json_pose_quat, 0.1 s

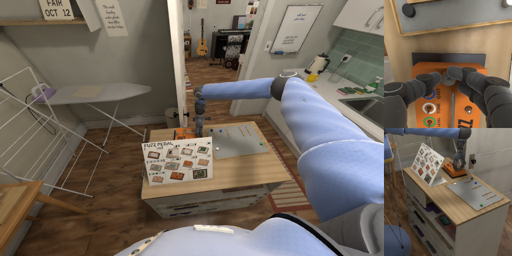R 820 -161 88, 0 -1 -100, -99 16 0, 18, tips 0 -22 176, 15 7 173, -15 28 178. Base. Camera 139 -17 873, 68 -9 -73, -13 -99 0
{"arm": {"position": [0.820, -0.161, 0.088], "rotation": [0.001, 0.649, -0.761, 0.002], "gripper": 0.018, "thumb": [0.000, -0.022, 0.176], "index": [0.015, 0.007, 0.173], "middle": [-0.015, 0.028, 0.178]}, "base": [0.000, 0.000, 0.000]}

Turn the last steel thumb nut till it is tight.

{"arm": {"position": [0.817, -0.171, 0.111], "rotation": [0.001, 0.645, -0.764, 0.002], "gripper": 0.023, "thumb": [0.000, -0.022, 0.177], "index": [0.015, 0.022, 0.179], "middle": [-0.015, 0.023, 0.178]}}
